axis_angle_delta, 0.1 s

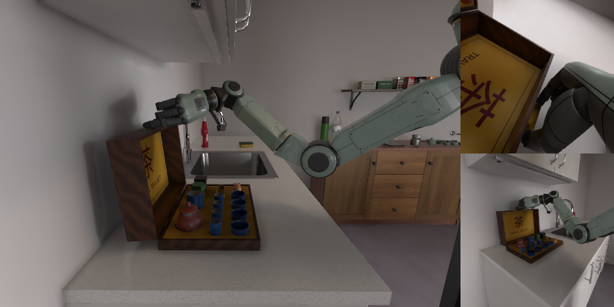R 864 -89 283, 97 2 -26, -2 100 0, 32, tips 19 21 148, 19 91 150, 8 52 83, -13 49 74. Base. Camera 628 582 354, 3 -97 -23, -100 -3 0

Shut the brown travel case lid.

position: -0.1 0.0 0.1; rotation: -0.03 -0.18 -0.98 0.1; gripper: 1.7; thumb: 0.2 3.0 -0.7; index: 0.4 -3.1 -0.7; middle: 0.0 0.0 -0.4; ring: 0.0 0.1 -0.3
base: 0.0 0.0 0.0
